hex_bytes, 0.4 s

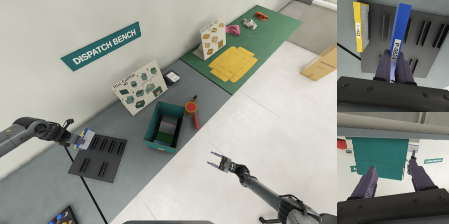R 304 875 57, -91 7 41, -38 25 -89, 64. L -555 730 144, 2 100 -1, 98 -3 -22, 15. Base. Head 0 64. Camera 915, 0 90 44, 100 0 0

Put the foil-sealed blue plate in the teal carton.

80080080080080080051099DC865ED79E805BB3DFC800800800800800
